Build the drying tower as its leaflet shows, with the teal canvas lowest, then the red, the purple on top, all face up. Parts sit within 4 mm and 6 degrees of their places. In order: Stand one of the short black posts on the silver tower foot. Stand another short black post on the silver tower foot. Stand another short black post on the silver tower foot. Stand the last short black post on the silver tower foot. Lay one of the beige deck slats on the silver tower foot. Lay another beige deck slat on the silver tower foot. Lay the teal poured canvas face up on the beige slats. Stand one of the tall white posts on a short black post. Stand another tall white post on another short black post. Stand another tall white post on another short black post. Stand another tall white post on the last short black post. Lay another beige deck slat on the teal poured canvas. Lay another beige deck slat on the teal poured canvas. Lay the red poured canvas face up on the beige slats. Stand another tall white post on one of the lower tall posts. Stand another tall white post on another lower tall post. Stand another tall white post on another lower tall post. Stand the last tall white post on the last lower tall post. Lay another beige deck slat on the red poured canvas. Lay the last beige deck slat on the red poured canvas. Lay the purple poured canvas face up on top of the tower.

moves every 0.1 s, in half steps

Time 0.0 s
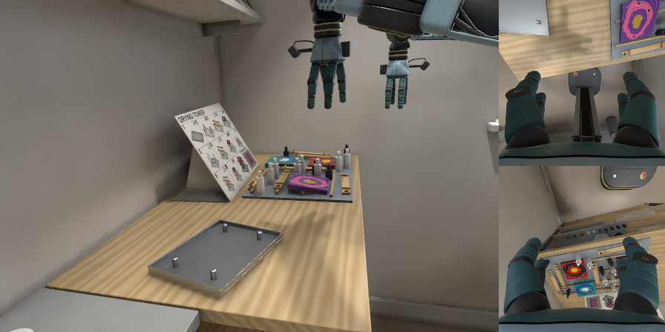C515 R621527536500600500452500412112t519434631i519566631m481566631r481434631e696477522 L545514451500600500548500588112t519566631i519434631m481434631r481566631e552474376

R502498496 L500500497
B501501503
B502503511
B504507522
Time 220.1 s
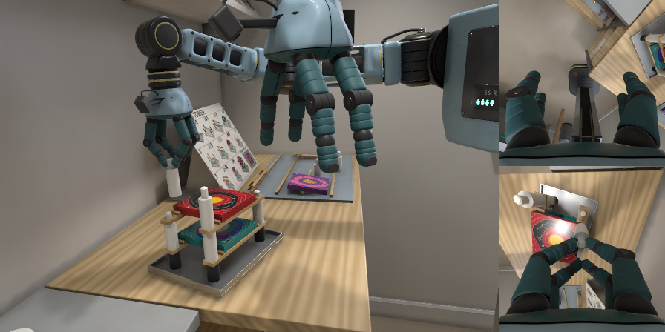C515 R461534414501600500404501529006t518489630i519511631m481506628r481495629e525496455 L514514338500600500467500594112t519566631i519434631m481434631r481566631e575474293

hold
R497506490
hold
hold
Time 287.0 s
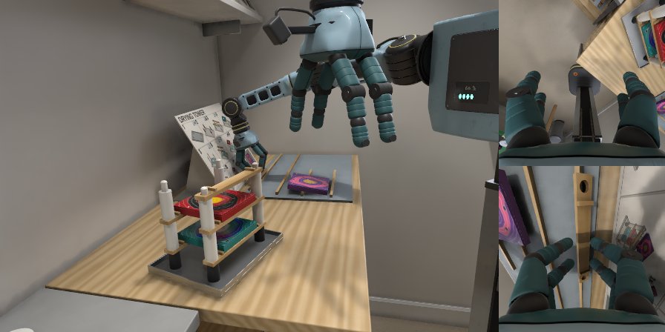C515 R502575535528596492408529528023t518480631i519520631m481520631r481480631e558500520 L526514358500600500461500592112t519566631i519434631m481434631r481566631e590474318

R502514499
R502514499
R502512499
R503512498
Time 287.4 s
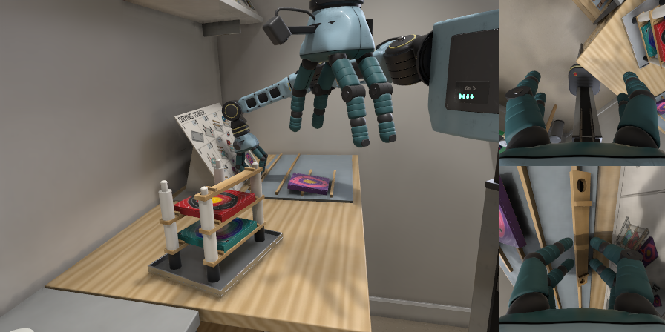C515 R502578535528596492408529528023t518480631i519520631m481520631r481480631e557501519 L526514358500600500461500592112t519566631i519434631m481434631r481566631e590474318

R504512499
R504512499
R504514499
R502514499
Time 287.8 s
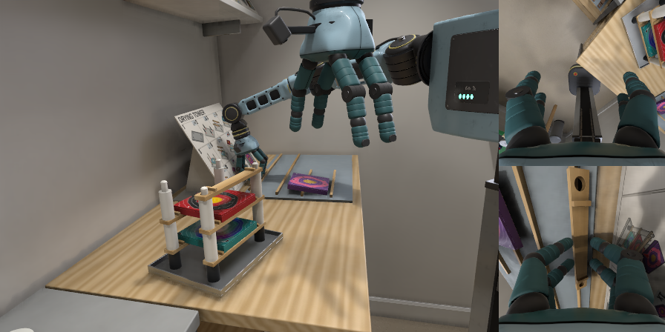C515 R502580535528596492408529528023t518480631i519520631m481520631r481480631e557502519 L526514358500600500461500592112t519566631i519434631m481434631r481566631e590474318

R502514499
R502512499
R503512498
R503508498
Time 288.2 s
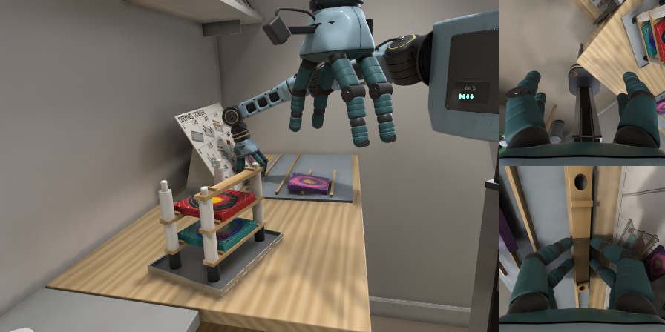C515 R502582535528596492408529528023t518480631i519520631m481520631r481480631e556503518 L526514358500600500461500592112t519566631i519434631m481434631r481566631e590474318

hold
hold
hold
R502502499499498496500
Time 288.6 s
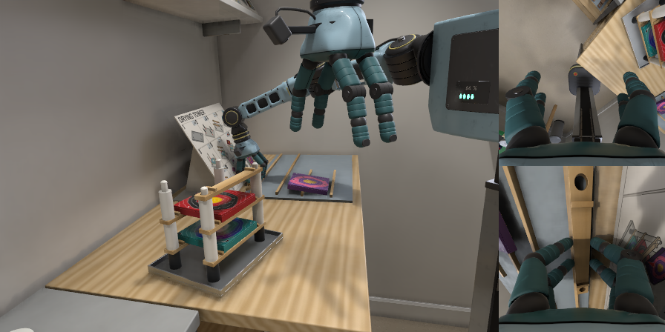C515 R502583535528596492408529528023t518480631i519520631m481520631r481480631e556503518 L526514358500600500461500592112t519566631i519434631m481434631r481566631e590474318

R502502499500498493500t501506500i500495500m500494500r500505500
R502502499499500491500
R502502499498500494500t500501500i500501500m500497500r500501500
Rt500505497i500492497m500492497r500508497e486502488
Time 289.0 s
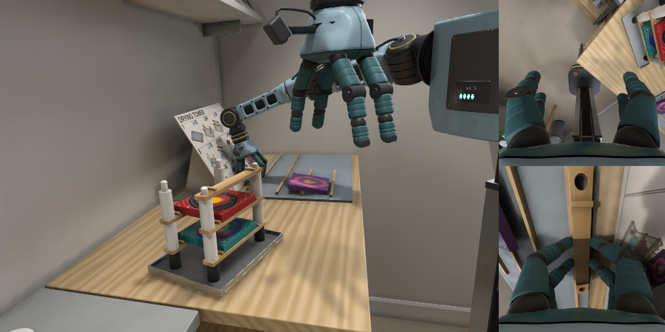C515 R502583535531595491409532527021t519481632i519519632m481519632r481481632e553505516 L526514358500600500461500592112t519566631i519434631m481434631r481566631e590474318

Rt500510496i500485494m500485494r500515494
Rt500514494i500480491m500480491r500521491
Ri500481492
hold
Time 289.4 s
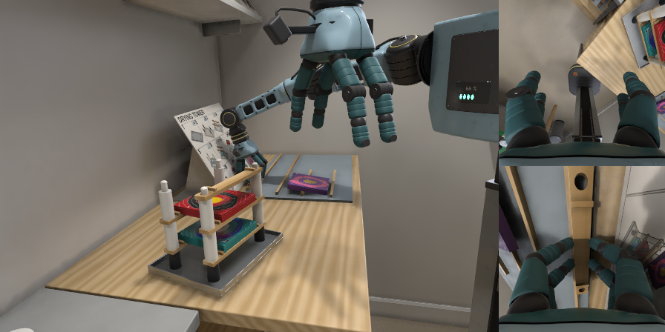C515 R502583535531595491409532527019t519482631i519517631m481517631r481482631e553504516 L526514358500600500461500592112t519566631i519434631m481434631r481566631e590474318

hold
hold
R502478496
R500452490
R495416469
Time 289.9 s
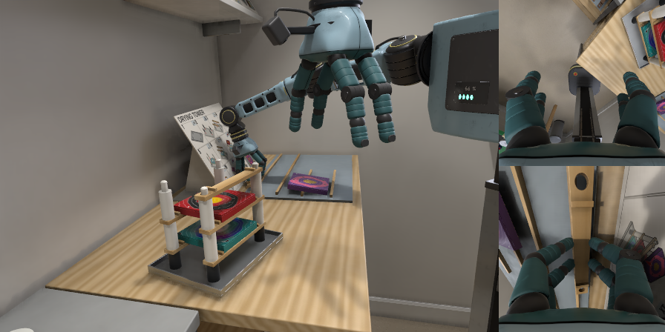C515 R502580534531595491409533527019t519483631i519517631m481517631r481482631e553503516 L526514358500600500461500592112t519566631i519434631m481434631r481566631e590474318

R491390443501502502500
R485384413505504507500
R477390389508508514500
R472398370510510517500
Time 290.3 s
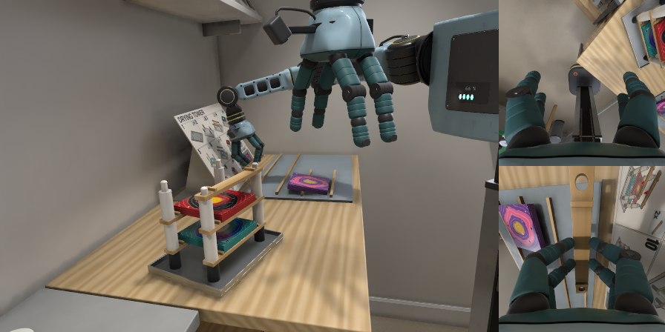C515 R498564522527596493409528529018t519483630i519517631m481517631r481482631e559498521 L526514358500600500461500592112t519566631i519434631m481434631r481566631e590474318

R468402358510512517500
R466404352508512519500
R466408348507510517500
R465412343507510517500
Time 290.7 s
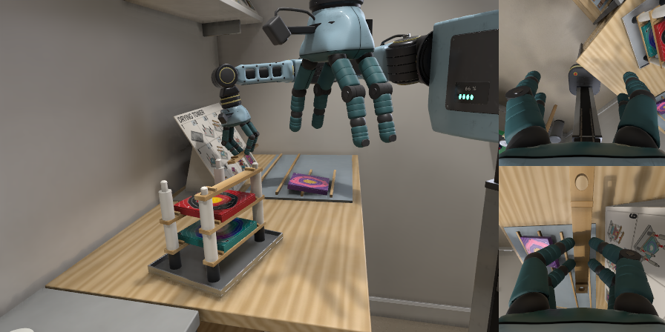C515 R493550500517598497408517536018t519483630i519517631m481517631r481482631e559496521 L526514358500600500461500592112t519566631i519434631m481434631r481566631e590474318

R465416343507510517500
R463424340507510517500e434492449
R463430337507512520500e429490438
R464438335507512520500e426488423
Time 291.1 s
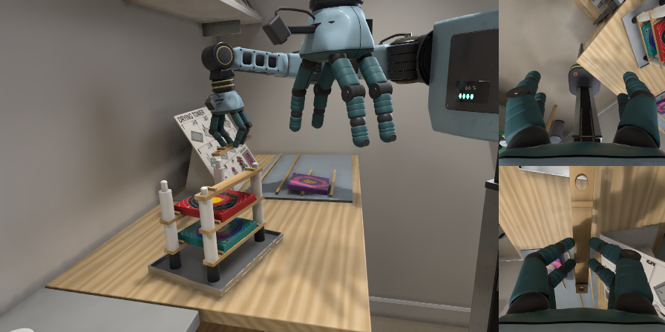C515 R486539476508600500409507542018t519483630i519517631m481517631r481482631e550495514 L526514358500600500461500592112t519566631i519434631m481434631r481566631e590474318

R461446331507512520500e426488413
R462454329507510520500e424488400
R462462329508510521500e430484391
R463470330507512524500
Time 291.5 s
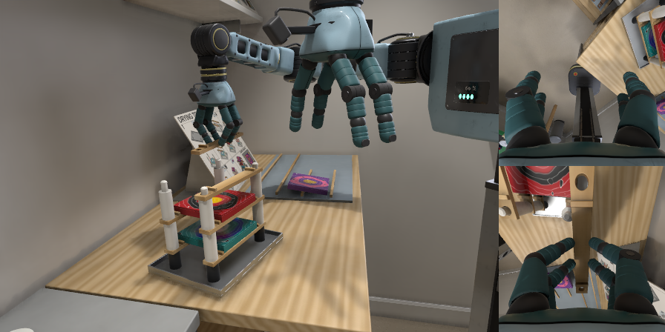C515 R480532450498600504412496547018t519483630i519517631m481517631r481482631e538493500 L526514358500600500461500592112t519566631i519434631m481434631r481566631e590474318

R462476333507512524500
R464490342505512524500
R469508356504510519500
R477530391
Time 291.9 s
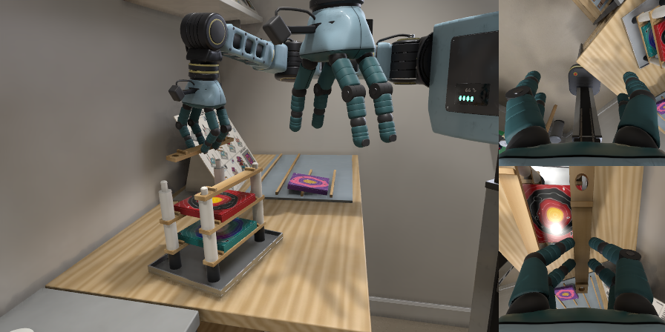C515 R474531427488599508416486552018t519483630i519517631m481517631r481482631e530491481 L526514358500600500461500592112t519566631i519434631m481434631r481566631e590474318

R486544429
R495540465
hold
hold
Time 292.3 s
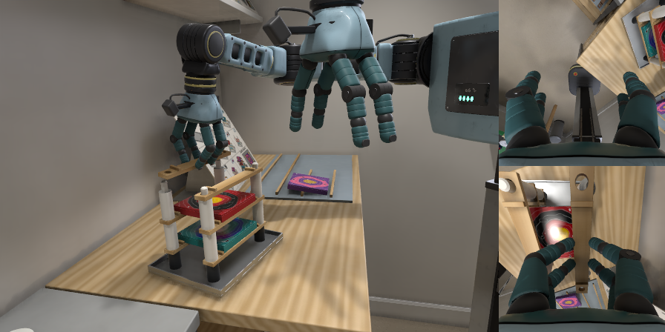C515 R472536420486599509417484553018t519483630i519517631m481517631r481482631e529493474 L526514358500600500461500592112t519566631i519434631m481434631r481566631e590474318

hold
hold
Rt500511497i501481492
R502498499
R503490500499500498500
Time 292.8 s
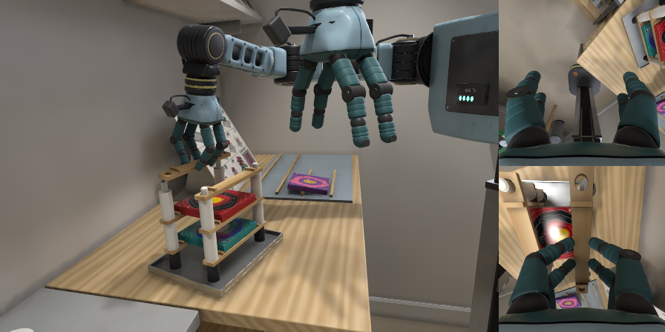C515 R472537420486599508417484553019t519483631i519517631m481517631r481482631e529493474 L526514358500600500461500592112t519566631i519434631m481434631r481566631e590474318

R503484500495498493500
R501488502491498487500
R500496500489498481500
R500504500488500479500
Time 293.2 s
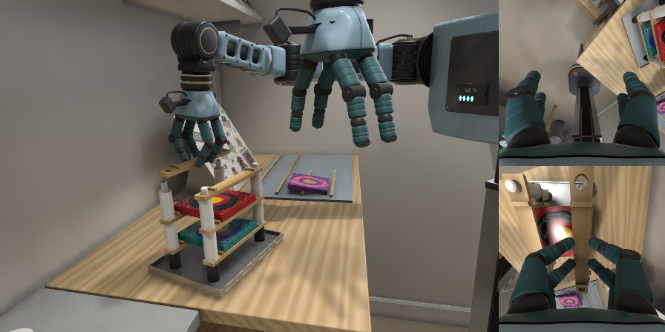C515 R472535420493600504415492552019t519483631i519517631m481517631r481482631e529493473 L526514358500600500461500592112t519566631i519434631m481434631r481566631e590474318

R500506500490500483500
R501504502492500489500
hold
hold
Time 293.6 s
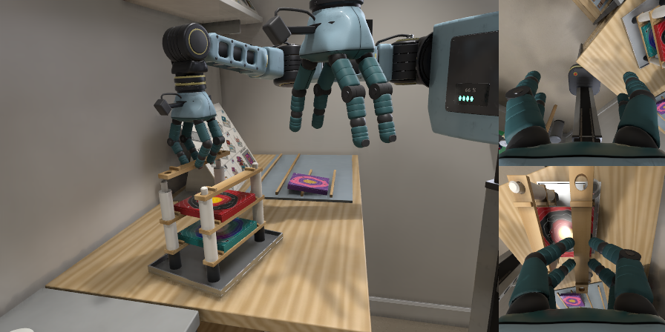C515 R472536420499600500415499553019t519483631i519517631m481517631r481482631e528494472 L526514358500600500461500592112t519566631i519434631m481434631r481566631e590474318

hold
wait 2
R501500502
R496502505
R495504506
